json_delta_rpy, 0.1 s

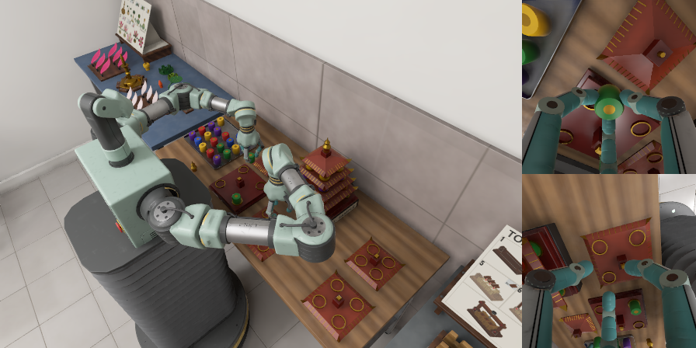R 378 -250 190, 0 0 -100, -71 71 0, 45, tips 0 -31 147, 27 15 147, -27 15 147. L 517 104 91, 1 0 -100, 92 -40 1, 30, tips 0 23 146, 20 -11 146, -19 -11 146. Base. Camera -65 -787 1118, 39 56 -73, 78 -63 -6

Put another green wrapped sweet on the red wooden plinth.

{"right": {"grip": 0.33}, "left": {"position": {"x": -7.5, "y": -21.4, "z": -1.1}, "grip": 0.10}}
